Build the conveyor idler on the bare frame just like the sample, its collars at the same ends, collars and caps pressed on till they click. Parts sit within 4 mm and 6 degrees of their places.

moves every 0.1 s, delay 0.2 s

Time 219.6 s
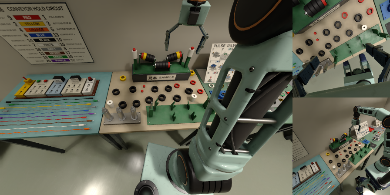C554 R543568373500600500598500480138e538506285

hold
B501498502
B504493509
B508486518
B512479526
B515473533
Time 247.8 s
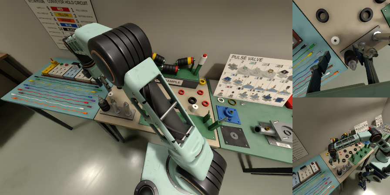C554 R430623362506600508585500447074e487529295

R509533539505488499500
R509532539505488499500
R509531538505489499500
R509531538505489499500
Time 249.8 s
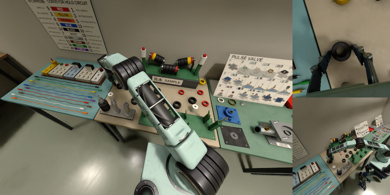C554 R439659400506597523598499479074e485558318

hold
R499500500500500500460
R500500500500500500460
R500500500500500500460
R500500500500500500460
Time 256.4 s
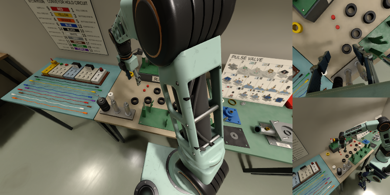C554 R480615371509599512576501435074e510513290

R553506509498502501488
R552508508498502501500
R554510509498502501500
R554511508498502501500
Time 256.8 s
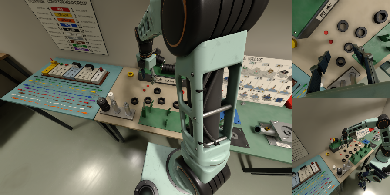C554 R504618376507599508574500433074e518511292

R553512507499502501500
R552513506499502502500
R551515506499502502500
R551518507498502501500e514510518
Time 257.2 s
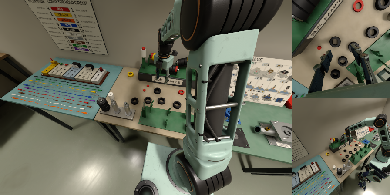C554 R527622379505600505572500431062e526513297

R550520506498502501500
R549523505499502501500
R548526504499502501500
R543531504499502501500
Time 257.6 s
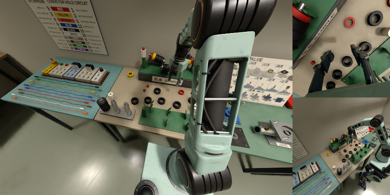C554 R550630383502600502570500429062e534517306

R538536503499502501500
R525534502499502501500
R512527501
R504515500
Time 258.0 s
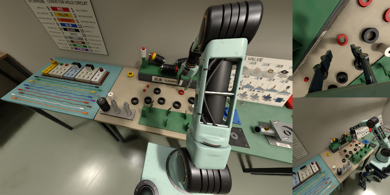C554 R569644384500600500568500427062e543525315

R501505500
R500500500
hold
R500501500
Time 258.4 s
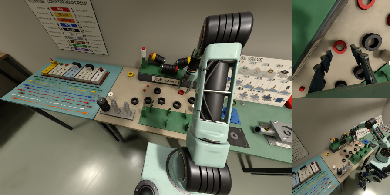C554 R573651385500600500567500426062e546530319

R499511502
R499521503
R500521503
R500516501
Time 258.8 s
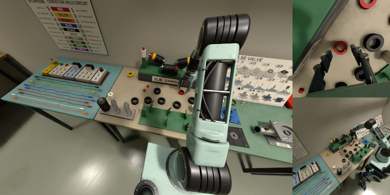C554 R572655385500600500567500426062e546531320

R499509500
hold
R500500500
R500499500500500500460
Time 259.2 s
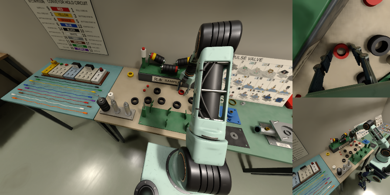C554 R572661386500600499567500426062e547534323

R500500500500500500460
R500500500500500500460
R500500500500500500460
R500500500500500500490
R500500500500500500490
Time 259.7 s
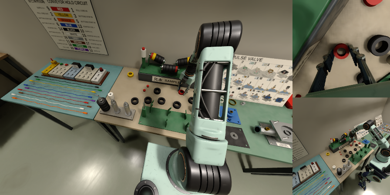C554 R572661386500600500567500426047e547534323

R500498500500500500490
R497488499
R491477498
R477472494
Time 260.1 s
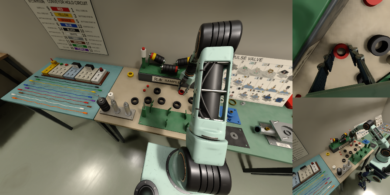C554 R572660386500600500567500426046e546534323

R463470490
R454473487
R452477487
R451479487
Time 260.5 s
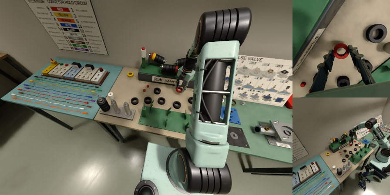C554 R563649383500600500567500426046e540526316

R450480487
R450482487
R450484487
R450484487
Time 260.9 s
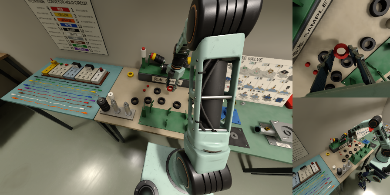C554 R541639377500600500567500426046e531518306

R450484487
R449485487
R449486487
R449487486
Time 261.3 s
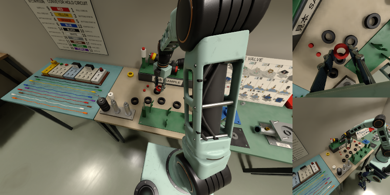C554 R519632371500600500567500426046e523513298

R448486487
R448487487
R449488487
R448488486
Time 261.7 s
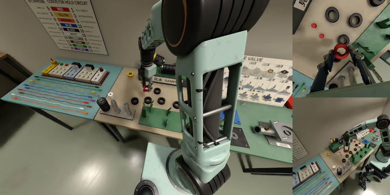C554 R496626364500600500567499426046e517511292

R449489486
R448490486
R448490487
R447491487
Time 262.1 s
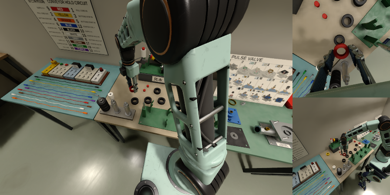C554 R473620358500600499567499426046e510512289

R447492486
R447494486e475512497
R450497487501500501500
R459502490
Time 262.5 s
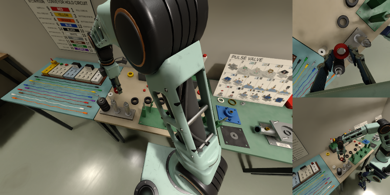C554 R450616352500600499567499426046e501516288

R472505493
R486505496
hold
R500500500500500500500
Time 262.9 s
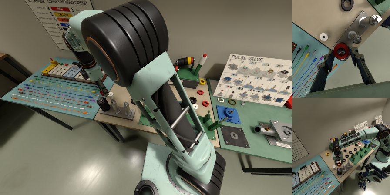C554 R432617347500600500567500426046e492521288

hold
hold
R501500500
R500500499
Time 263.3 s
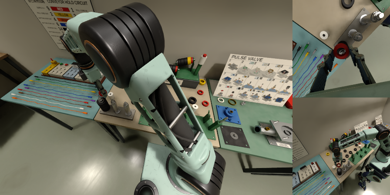C554 R431617346500600500567500426046e491521288

R492502493
R485504487
R485510487
R489515492
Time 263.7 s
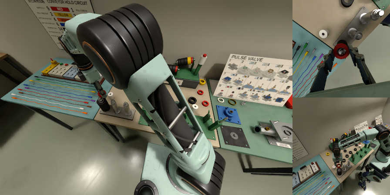C554 R429618344500600500567500426046e491522287

R494515496
R499512499
R500510500
R500510500
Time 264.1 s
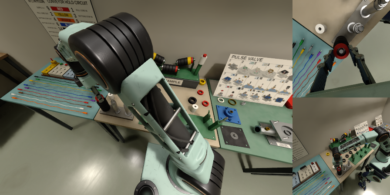C554 R425623341500600500567500426046e487524287

R500511500
R500511500
R500512500
R500515500
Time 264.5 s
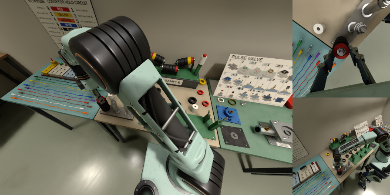C554 R425628341500600500567500426046e486525287

R500516500
R500514500
R500509500
R500504500
